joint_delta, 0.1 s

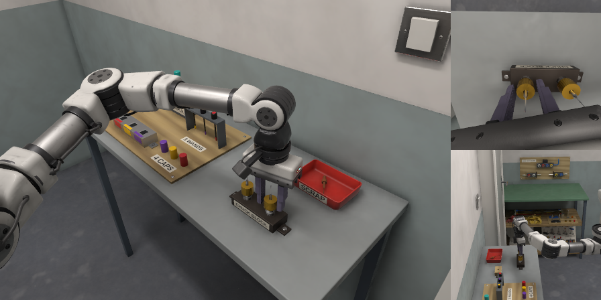R joints -31 101 87 99 78 91 -83, 723 -173 60, 0 -1 -100, -24 97 -1, 37. Torso joints 537. Base. Camera 314 -517 566, 53 63 -57, 74 -67 -5

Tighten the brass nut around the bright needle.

R502522519498479483205500 B500500500
